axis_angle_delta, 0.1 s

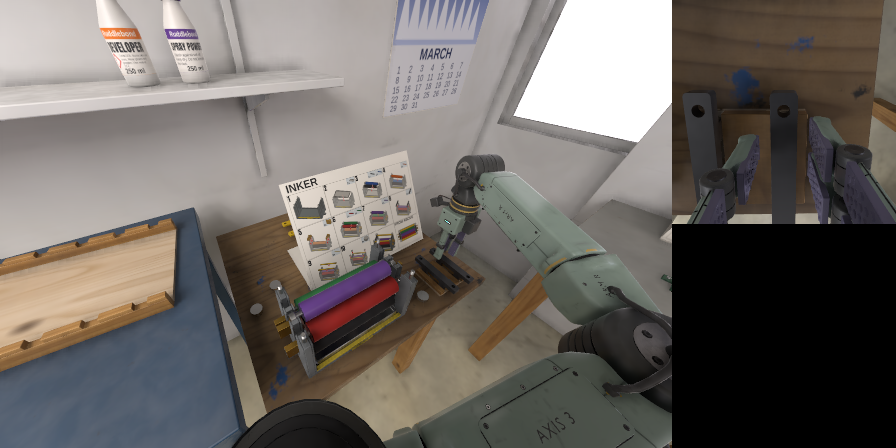R 587 -441 889, 0 0 -100, 25 -97 0, 34. Base. Head -15 39. Camera 238 -23 1354, 74 -21 -64, -27 -96 0

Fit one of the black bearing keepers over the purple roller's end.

position: 0.0 0.0 -1.3; rotation: -0.64 -0.56 -0.53 0.2
base: 0.0 0.0 0.0
